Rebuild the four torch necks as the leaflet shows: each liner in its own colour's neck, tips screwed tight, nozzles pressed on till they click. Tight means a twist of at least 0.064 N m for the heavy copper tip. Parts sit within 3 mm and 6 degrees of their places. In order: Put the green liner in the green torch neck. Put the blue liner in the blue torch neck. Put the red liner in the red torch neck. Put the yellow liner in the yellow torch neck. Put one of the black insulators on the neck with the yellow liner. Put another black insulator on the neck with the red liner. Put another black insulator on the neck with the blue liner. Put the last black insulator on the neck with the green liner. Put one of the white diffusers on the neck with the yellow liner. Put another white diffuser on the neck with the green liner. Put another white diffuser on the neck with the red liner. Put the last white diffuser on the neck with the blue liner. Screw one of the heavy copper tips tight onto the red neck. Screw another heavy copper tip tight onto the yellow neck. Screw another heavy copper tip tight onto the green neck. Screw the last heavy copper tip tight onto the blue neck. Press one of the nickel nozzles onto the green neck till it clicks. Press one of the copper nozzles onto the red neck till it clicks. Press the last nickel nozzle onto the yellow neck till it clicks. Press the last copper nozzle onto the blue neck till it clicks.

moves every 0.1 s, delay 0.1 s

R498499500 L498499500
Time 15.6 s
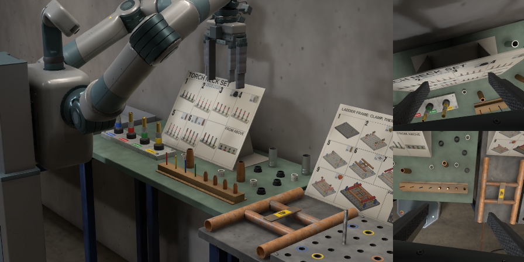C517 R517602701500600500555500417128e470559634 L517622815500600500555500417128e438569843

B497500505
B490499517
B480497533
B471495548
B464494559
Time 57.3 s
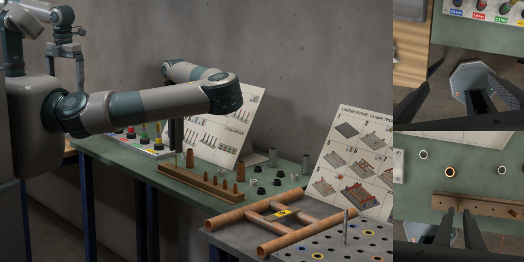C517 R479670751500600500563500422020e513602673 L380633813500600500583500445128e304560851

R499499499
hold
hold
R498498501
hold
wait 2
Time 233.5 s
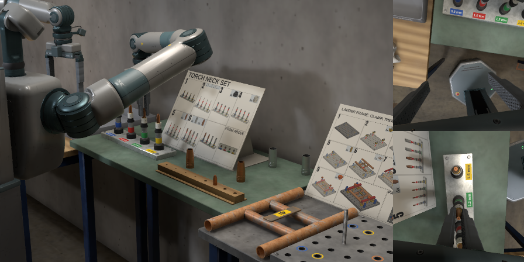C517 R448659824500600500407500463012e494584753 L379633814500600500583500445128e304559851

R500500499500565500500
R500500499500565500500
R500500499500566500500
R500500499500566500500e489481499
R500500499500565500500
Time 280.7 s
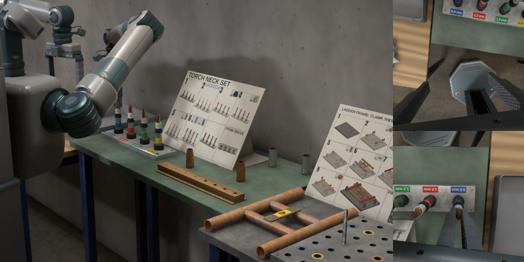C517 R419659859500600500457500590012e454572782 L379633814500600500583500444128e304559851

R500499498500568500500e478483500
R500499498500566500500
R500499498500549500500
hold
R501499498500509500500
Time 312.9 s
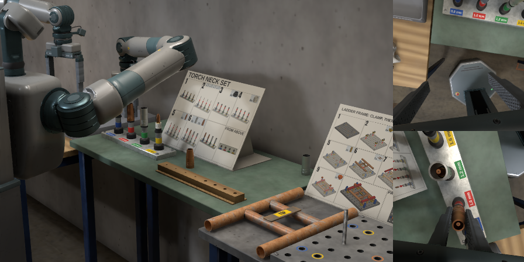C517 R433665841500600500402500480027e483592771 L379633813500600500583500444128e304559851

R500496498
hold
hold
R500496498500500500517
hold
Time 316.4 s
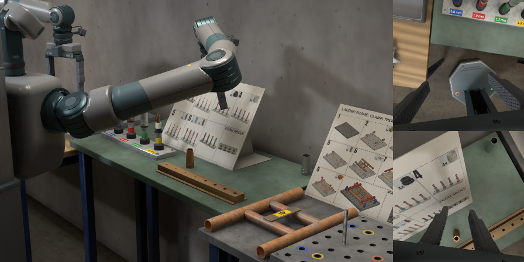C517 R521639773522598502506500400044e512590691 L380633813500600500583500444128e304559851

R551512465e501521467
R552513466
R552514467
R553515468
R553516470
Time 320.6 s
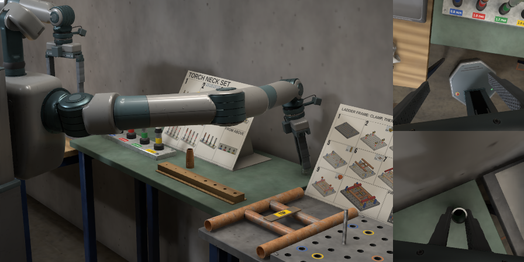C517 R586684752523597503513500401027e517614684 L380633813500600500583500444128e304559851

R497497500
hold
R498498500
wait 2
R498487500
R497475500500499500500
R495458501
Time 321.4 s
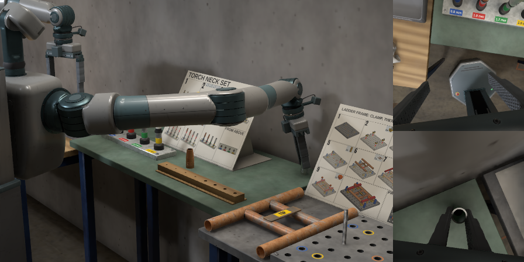C517 R586683752523597503513500401027e517614683 L380633813500600500583500445128e304559851

R492447502500498500500
R486439505500498500500e498478505
R481437508500498500500e497477505
R473438511500498500500e496476504
R467442513500498500500
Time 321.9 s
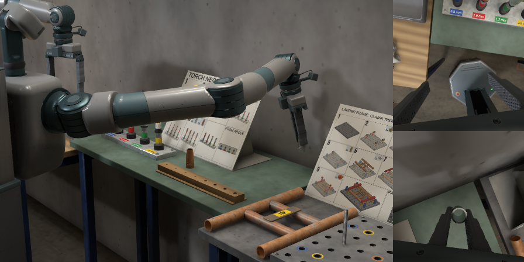C517 R582661754523597504516500401027e516606683 L380633813500600500583500445128e304559851

R460447516499498500500
R455453519499498500500
R449459522500497500500
R445465523
R442471523500498501500e497484511
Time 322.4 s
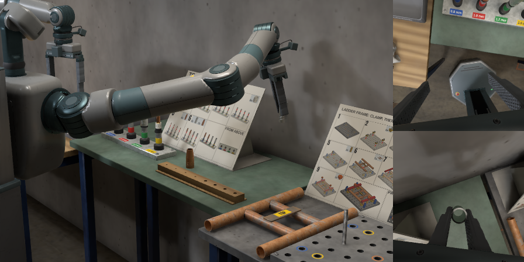C517 R565639761524597505519500402027e514598684 L380633813500600500583500444128e304559851

R440476525500498501500e496481513
R439481526500497501500
R438484526
R437488526500498501500
R437491526500498501500
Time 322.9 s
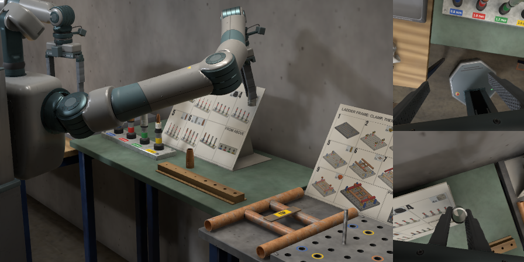C517 R540628772524597506523500403027e512591688 L380633813500600500583500444128e304559851

R436494527500498501500
R436496527500497501500e494482528
R435498527
R436498527500498501500
R436499527500498501500
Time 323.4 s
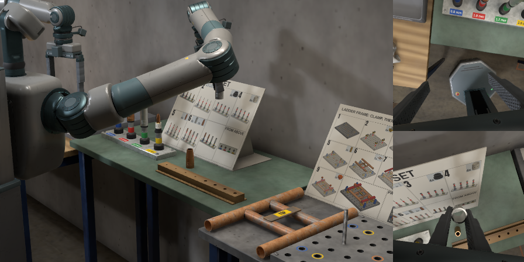C517 R513626784524597506526500403027e510584699 L380633813500600500583500444128e304559851

R436501527500497501500e489483539
R436504527e487483540
R436506526500498501500e485484542
R437510526500498501500e484487544
R439515525500497501500e484490545
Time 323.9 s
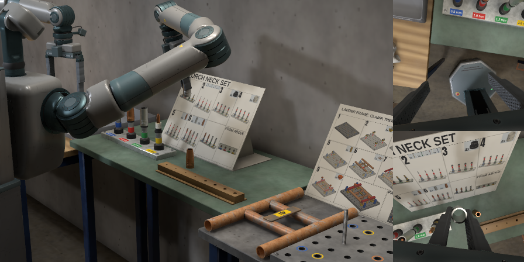C517 R485627796523597507529500404027e505576716 L380633813500600500583500444128e304559851

R444523523e485496544
R450531520501497500500e488502541
R465533514e493508530
R480529507e498510519
R492518502
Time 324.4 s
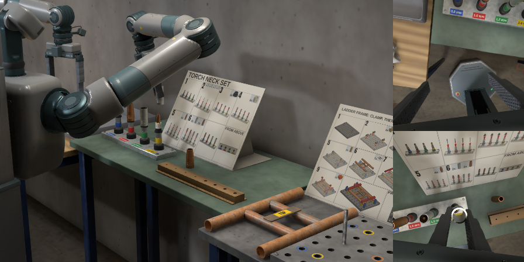C517 R462638806523597507532499405027e499574734 L380633814500600500583500444128e304559851

R498508499
hold
hold
hold
R499499500
hold
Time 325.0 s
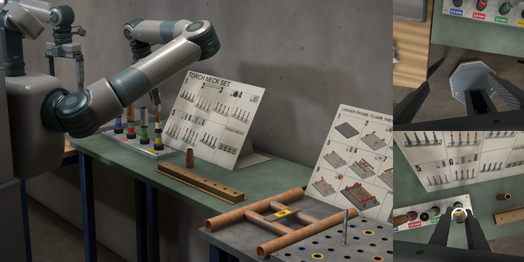C517 R460643806523597508533500406027e499575735 L380633813500600500583500444128e304559851

R500500500
hold
R500500499
hold
hold
R501502498
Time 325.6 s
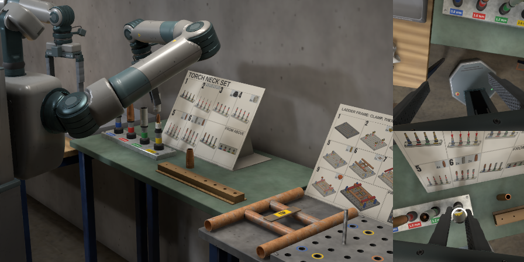C517 R461643807523597508533500406027e499576736 L380633813500600500583500445128e304559851

R503507497
R503518497
R501527498
R500530498
R499528499
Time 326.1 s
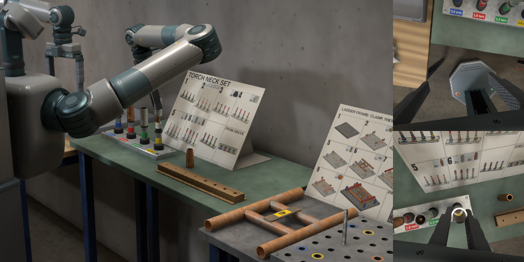C517 R462649806523597508533500405027e501579736 L380633813500600500583500444128e304559851

R499524499
R499522499e503511504
R499520498e502509504
R499518498
R499515498
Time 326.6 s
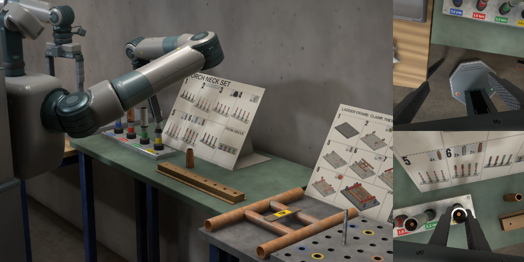C517 R462659806523597509533500406027e502584738 L380633813500600500583500444128e304559851

R499509498
R499502498
R499497498
R499496498
hold
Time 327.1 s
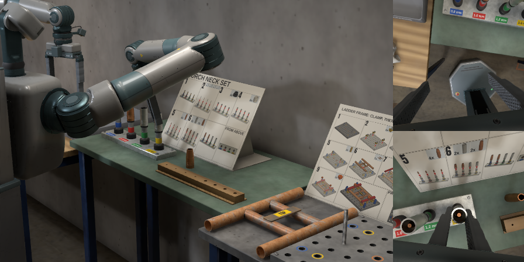C517 R462661806523597508533500405027e503585738 L380634814500600500583500445128e304559851

hold
R499496498500500500517
hold
hold
hold
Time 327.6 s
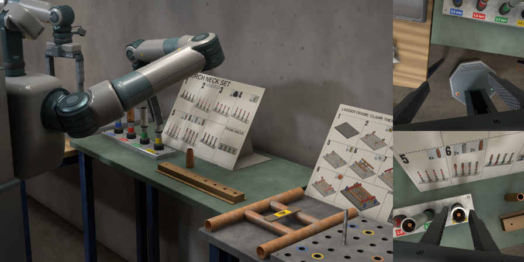C517 R462660806523597508533500406044e503585737 L380633813500600500583500444128e304559851

R499498500
R499490500499500501500
R499479499499500502500
R501461498499500503500
R503449495499500504500e497480484
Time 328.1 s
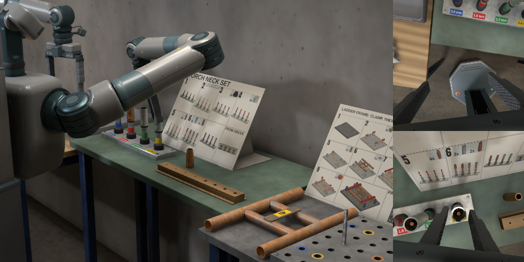C517 R462657806522597507533500406044e502583737 L380633814500600500583500445128e304559851

R511450485498500505500
R520461473498500505500
R529484462498500505500
R535504456498500505500
R537521454498500506500e523528446
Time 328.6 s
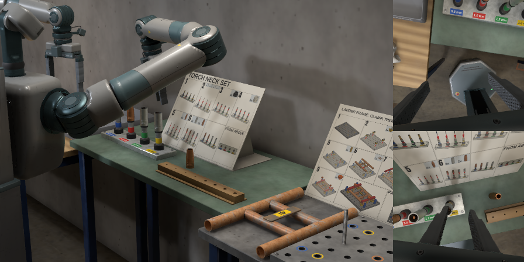C517 R468640798515599505533500406044e505579724 L379633814500600500583500444128e304559851

R536530455498500506500
R533536457498500505500
R531540459497500505500
R528544464497500505500
R523547470497500505500e507531465
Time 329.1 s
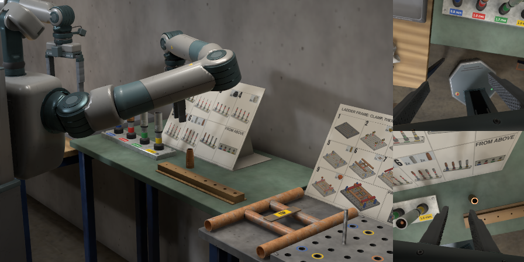C517 R484653779506600503533501406044e514593700 L380633813500600500583500445128e304559851

R515542480498500504500
R507533488
R502519495
R499508499500500500500
R499501500
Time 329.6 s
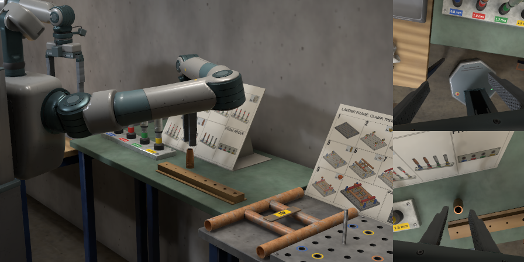C517 R490670770500600500533500406044e516604689 L380633813500600500583500445128e304559851

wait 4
R498498500
hold
hold
hold
R499508499
R499518499
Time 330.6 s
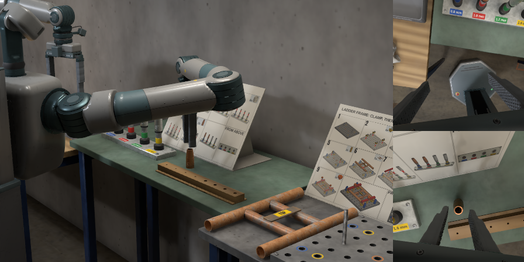C517 R490670770500600500533500406044e516604689 L380633813500600500583500444128e304559851

R499531499
R499537500
R499536500
R499528500
R499516499
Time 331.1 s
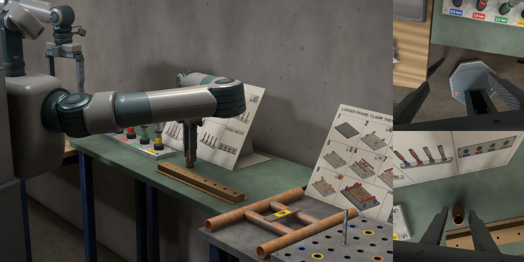C517 R490684771500600500533500406044e517610690 L380633813500600500583500444128e304559851

hold
hold
R499499500500500500460
R499499500500500500460
R499499500500500500464
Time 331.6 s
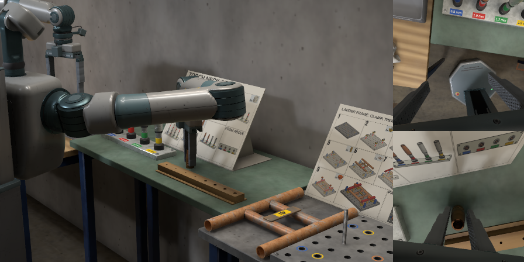C517 R490687770500600500533500406027e517612690 L380633813500600500583500444128e304559851

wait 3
R498487500e499492502
R498474501e498486503
R497456503
R494445505
R490437510
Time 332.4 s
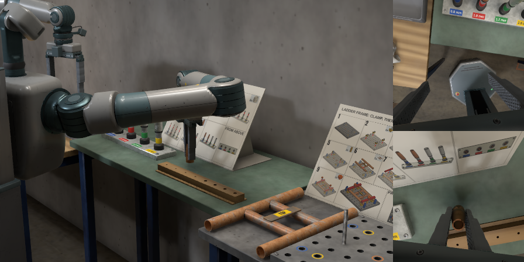C517 R490680771500600500533500406027e517608690 L380633813500600500583500445128e304559851

R486435515e495469521
R480438522e493465531
R475442528e490463538
R469450536e488465547
R464457542e485467553
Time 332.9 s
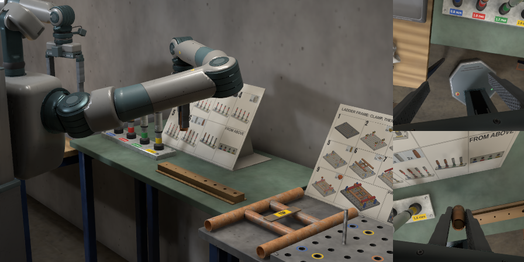C517 R484653778500600500533500406027e514594699 L380633813500600500583500445128e304559851

R460467547e482471558
R458476549e479475560
R457484551e477480561
R456490552e475485561
R455496553e472489561
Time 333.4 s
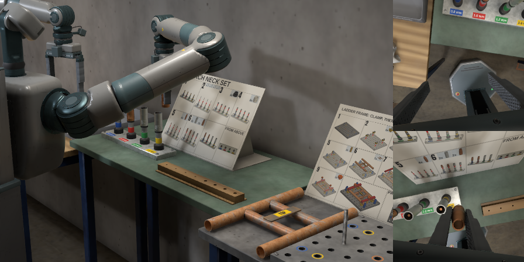C517 R467639799500600499533499406027e506581724 L380633813500600500583500444128e304559851

R455501553e470493560
R455504553e467496559
R456505553e465499558
R456506553e462501556
R456506553e460503554
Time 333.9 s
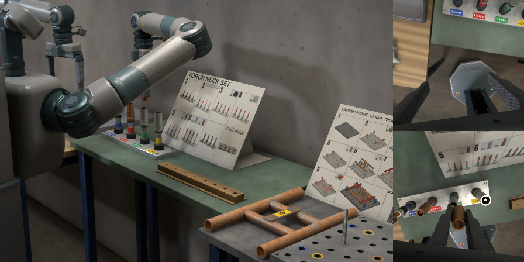C517 R448640823500600499533499406027e492577751 L380633814500600500583500444128e304559851

R456507553e457506553
R457507553e454508551
R457508552e451510549
R460509549e451512544
R468511539
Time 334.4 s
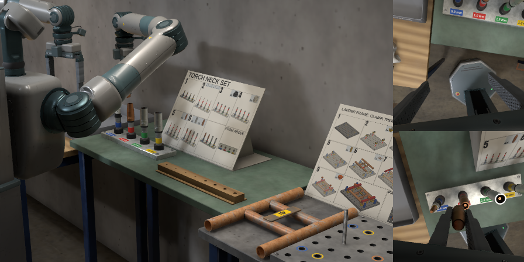C517 R428643847500600499533499406027e472579774 L379633814500600500583500444128e304559851

R479511526
R490507513
hold
hold
hold
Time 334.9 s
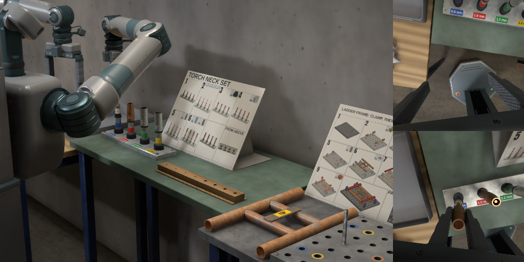C517 R419647859500600499533499406027e460583784 L379633814500600500583500444128e304559851

hold
R500499499
hold
R501500498
R502500497
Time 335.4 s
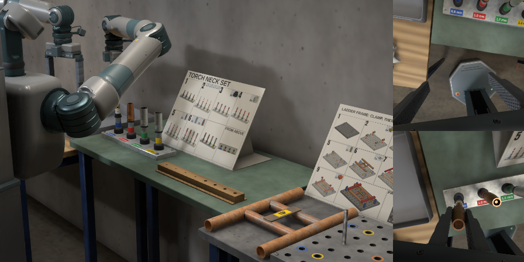C517 R419647859500600500533500406027e460583784 L379633814500600500583500445128e304559851

hold
hold
hold
hold
R500509498
R500519499
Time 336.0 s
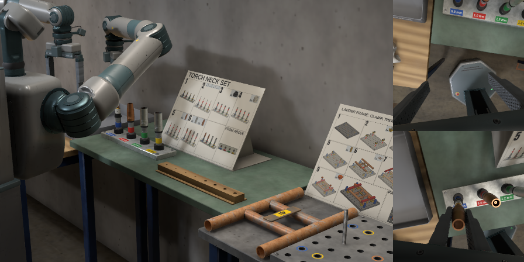C517 R419647858500600500533500406027e461583784 L379633814500600500583500444128e304559851

R500528499
R500530499
R500529498
R500526498
R500523498
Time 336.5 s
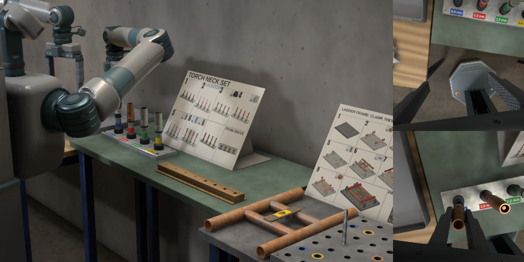C517 R419659859500600500533500406027e463589785 L379633814500600500583500444128e304559851

R500521498
R500516498
hold
R499501498
R499497498
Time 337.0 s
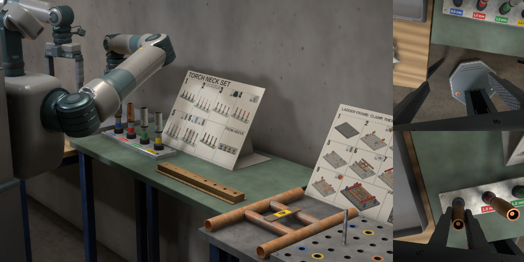C517 R419665858500600500533500406027e464592786 L379633813500600500583500444128e304559851

R499496498
hold
hold
R499496498500500500517
hold
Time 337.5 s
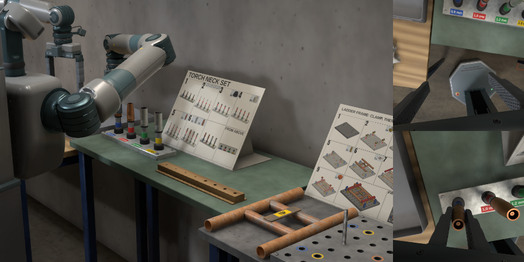C517 R419665858500600500533500406027e464592786 L380633814500600500583500444128e304559851

hold
hold
R501498499 L500499499
R501491499 L494495499
R500480499 L485489500
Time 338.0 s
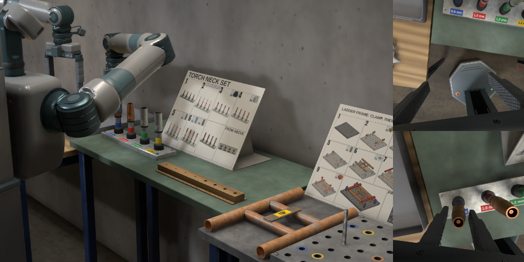C517 R419664858500600500533500406044e464592786 L379633814500600500583500444128e304559851

R499462498e493481496 L472479500
R497448496e490474495 L460471501
R491442491e489469492 L453466502
R483444484 L450465503
R475451478 L450465503
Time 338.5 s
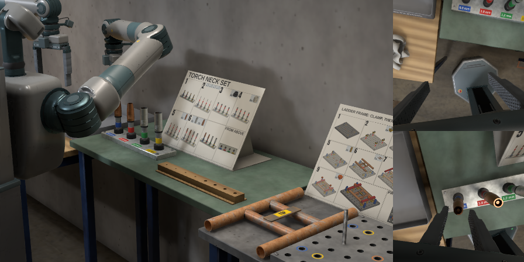C517 R418648858500600500533500406044e461583784 L367624815501600500583500445128e289560848

R473461476 L450466503
R478477480 L451468503
R486492486 L454471502e460512488
R494500492 L465481501e470510491
L478492501e481508495
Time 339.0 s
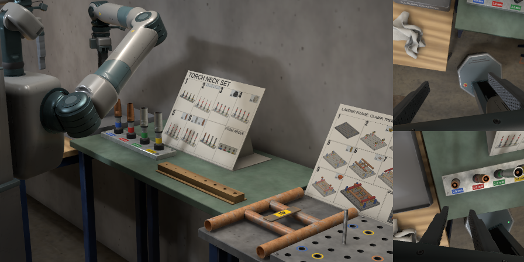C517 R408633850501600500533500406044e458573781 L345610817501600500583499444128e267565843

L490498500
L496500499
hold
hold
L500499498
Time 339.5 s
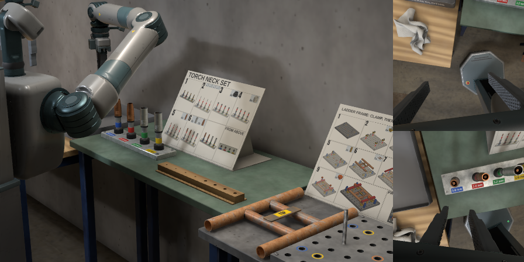C517 R408634849500600500533500406044e458573780 L339608817500600500583500444128e262566842

hold
R500499499
L502499498
L502499497
L502499497
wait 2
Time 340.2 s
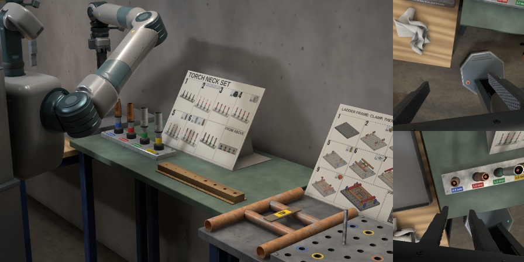C517 R407634849500600500533500406044e458573781 L339608817500600500583500445128e263566842

hold
hold
hold
hold
hold
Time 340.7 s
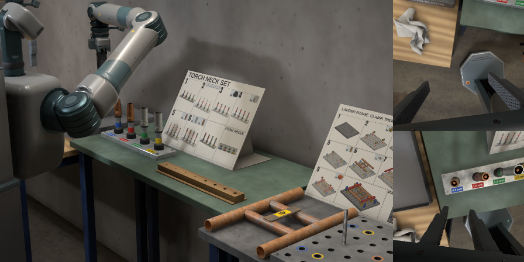C517 R407634849500600500533500406044e458573781 L339608817500600500583500444128e263566842

hold
hold
hold
hold
hold
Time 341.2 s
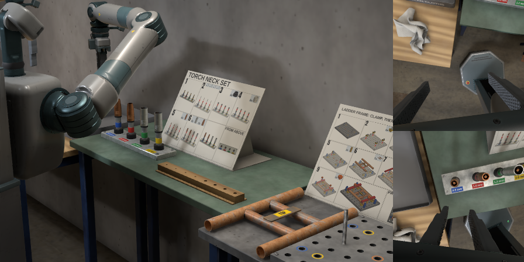C517 R407634849500600500533500406044e458573781 L339608817500600500583500444128e263566842

done
